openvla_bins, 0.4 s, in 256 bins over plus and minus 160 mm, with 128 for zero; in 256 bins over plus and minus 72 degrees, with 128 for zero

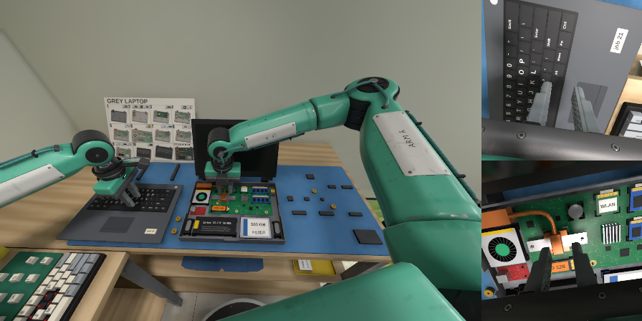R -57 107 589, -1 74 67, 100 2 -2, 26. L -354 125 528, 1 75 66, -4 66 -75, 26. Base. Camera 1341, 0 -75 -66

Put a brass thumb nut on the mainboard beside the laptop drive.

190 127 120 128 128 128 61 128 128 128 128 128 128 61 128 128 128
